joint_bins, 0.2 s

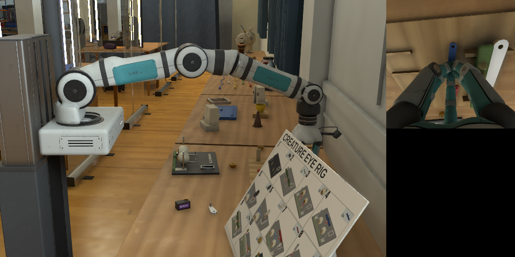R joints -6 71 40 0 69 161, 795 72 37, 0 0 -100, -91 -42 0, 1, tips 0 -8 148, 9 -2 149, 5 8 148, -5 7 148, -8 -2 149. Torso joints 656. Base. Camera 401 -1312 551, 1 96 -26, 100 -1 0

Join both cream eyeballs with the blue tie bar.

128 127 128 128 129 128 0 128 128 128 129 128 128 128 128 128 129 128 127 128 128 128 128 128 128 128
